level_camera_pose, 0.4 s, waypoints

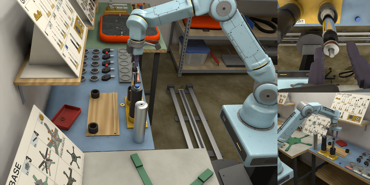R 22 599 1030, 0 100 0, -30 0 95, 33. Camera 848, 3 59 80, 100 -6 0
R506650507500600500470500595033

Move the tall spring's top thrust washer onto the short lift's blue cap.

R506650507499600500470500595033
